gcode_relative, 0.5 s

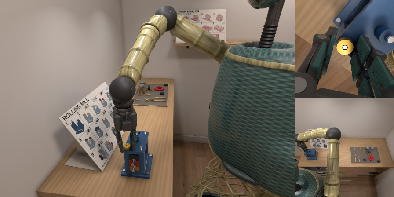R 411 384 171, 0 0 -100, -63 -78 0, 33. Base. Camera 43 771 624, 51 -74 -44, -83 -56 -1

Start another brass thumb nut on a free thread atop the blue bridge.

G91 G1 X13.0 Y-22.4 Z48.2 A0.1 B-0.1 C1.9 S36.4
